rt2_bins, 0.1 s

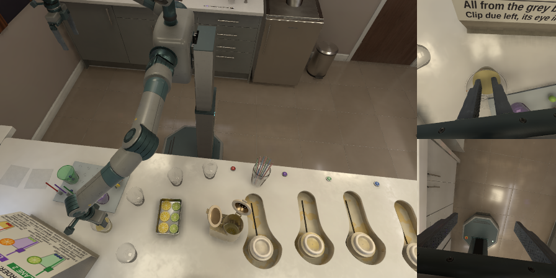R 621 1 396, 0 0 -100, 0 -100 0, 128. L 274 859 67, 1 0 -100, 98 -18 0, 23. Base. Camera -222 1100 1202, 4 -55 -83, -100 -9 1

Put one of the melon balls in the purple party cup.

0 128 128 128 128 128 128 0 128 127 137 128 128 128 210 128 128 128
